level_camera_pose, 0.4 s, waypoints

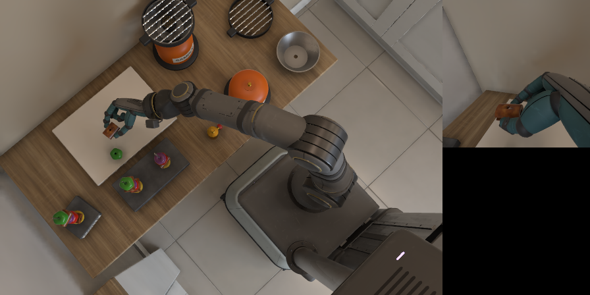R -264 923 196, -58 53 -62, -73 -1 68, 12, tips 13 21 104, 13 55 105, 6 38 53. Base. Camera 1084, 0 99 16, 100 0 0
R434731299442553438427499568012t500500500i500500500m500500500 B500500500

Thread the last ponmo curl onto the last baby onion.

R462721294450553432420500559000t501512497i502489497
